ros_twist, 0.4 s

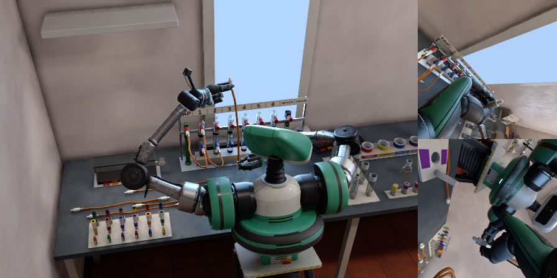R 396 46 199, -9 99 -14, -99 -9 8, 13, tips 15 31 124, 24 59 126, 6 58 125, -10 40 66, -21 39 60. L 455 90 561, 19 -98 4, -82 -14 56, 9, tips 13 -30 125, 25 -53 126, 6 -54 125, -10 -43 56, -22 -42 51. Base. Camera -1066 408 1520, 78 -12 -62, -17 -99 -2

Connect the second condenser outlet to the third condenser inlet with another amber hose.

right_twist: {linear: {x: -0.004, y: -0.002, z: -0.004}, angular: {x: -0.02, y: -0.03, z: 0.01}}
right_gripper: {position: 0.000}
right_thumb: {thumb_x: 0.001, thumb_y: 0.026, thumb_z: -0.007}
right_index: {index_x: -0.003, index_y: -0.013, index_z: -0.005}
right_middle: {middle_x: 0.000, middle_y: -0.010, middle_z: -0.006}
right_ring: {ring_x: 0.000, ring_y: 0.000, ring_z: -0.005}
right_little: {little_x: -0.001, little_y: 0.000, little_z: -0.005}
left_twist: {linear: {x: -0.005, y: 0.001, z: -0.004}, angular: {x: 0.01, y: 0.01, z: 0.02}}
left_gripper: {position: 0.000}
left_thumb: {thumb_x: 0.000, thumb_y: 0.000, thumb_z: 0.000}
left_index: {index_x: 0.000, index_y: 0.000, index_z: 0.000}
left_middle: {middle_x: 0.000, middle_y: 0.000, middle_z: 0.000}
left_ring: {ring_x: 0.000, ring_y: 0.000, ring_z: 0.000}
left_little: {little_x: 0.000, little_y: 0.000, little_z: 0.000}
cmd_vel: {linear: {x: 0.000, y: 0.000}, angular: {z: 0.000}}
